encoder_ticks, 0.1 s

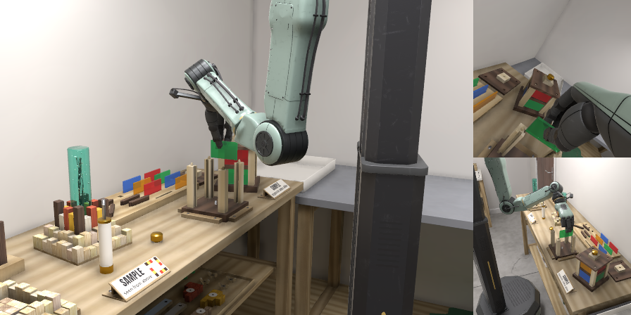R joints 41 0 118 -41 -93 52, 332 -392 185, -4 -16 -99, -25 -95 16, 1, tips 19 46 148, 30 66 150, 8 66 149, -13 52 67. Torso joints 834. Base. Camera -4 1083 467, 19 -96 -21, -98 -19 1
2509,2053,3395,1585,989,2645,1,19,46,148,30,66,150,8,66,149,-13,52,67,834,0,0,2048

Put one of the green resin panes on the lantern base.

2508,2049,3391,1582,997,2660,0,22,62,142,29,58,146,7,59,146,-13,52,67,834,0,0,2048
